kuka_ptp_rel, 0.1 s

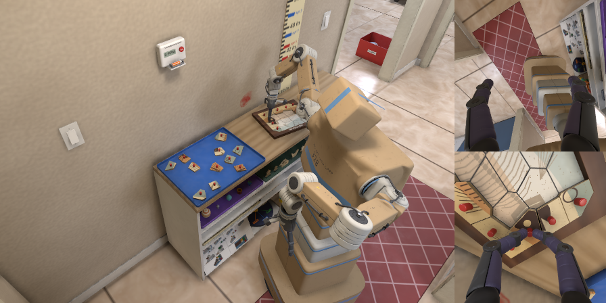R joints 36 128 -91 106 -34 17 17, 46 -668 41, 0 0 -100, 49 87 0, 6, tips 0 -12 145, 0 11 146. L joints 119 25 -98 112 -83 22 -93, 368 162 182, 1 0 -100, 0 -100 0, 126, tips 0 75 146, 0 -74 147. Torso joints 416. Base. Camera 787 724 1286, -23 -67 -70, -95 31 1

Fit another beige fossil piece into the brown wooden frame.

R: PTP_REL {A1 -0.01, A2 -0.18, A3 -0.07, A4 -0.20, A5 0.06, A6 0.01, A7 -0.03}
R: GRIP(0.0)
